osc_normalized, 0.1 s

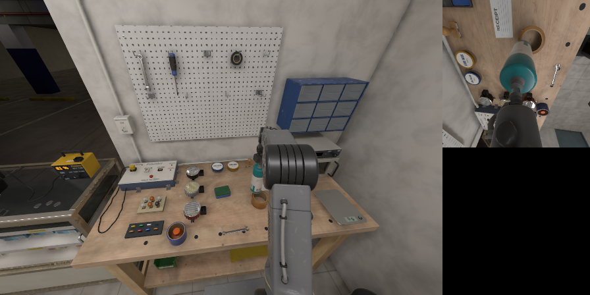R 587 -124 258, 10 0 -99, -96 -25 -10, 0. Base. Camera 28 142 777, 82 -9 -56, -11 -99 0

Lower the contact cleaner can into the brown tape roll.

[-0.053, -0.044, -0.024, 0.000, 0.000, 0.000, 1.00, 0.000, 0.000, 0.000]
